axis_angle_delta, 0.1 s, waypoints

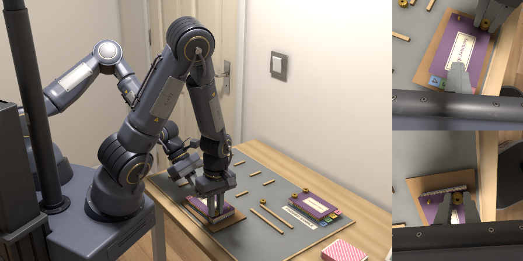R 255 -354 56, 0 0 -100, -89 46 0, 18. L 312 -269 54, -9 -64 -76, -99 13 0, 0. Base. Camera -619 -853 805, 76 49 -44, 53 -85 -2

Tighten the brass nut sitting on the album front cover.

right position: 0.0 0.0 0.0; rotation: 0.00 0.00 -1.00 40.7; gripper: 0.0
left position: -0.1 0.1 -0.5; rotation: 0.45 -0.12 0.88 0.7; gripper: 0.0
base: 0.0 0.0 0.0
